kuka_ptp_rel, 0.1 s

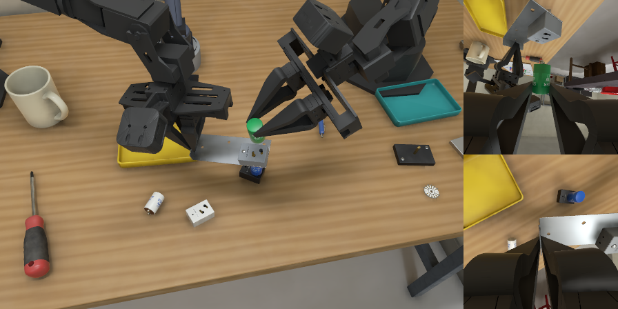R joints 61 34 60 -2 74 83, 338 16 121, 14 16 -98, 36 91 20, 0. L joints 35 1 109 64 39 -77, 383 103 215, 20 -83 -53, 95 28 -9, 20. Camera 687 23 580, -58 9 -81, 12 99 2

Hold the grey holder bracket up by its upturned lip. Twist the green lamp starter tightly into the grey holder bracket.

R: GRIP(0.0)
L: PTP_REL {A1 0.20, A2 0.04, A3 0.51, A4 1.11, A5 -0.58, A6 -1.84}
L: GRIP(9.6)
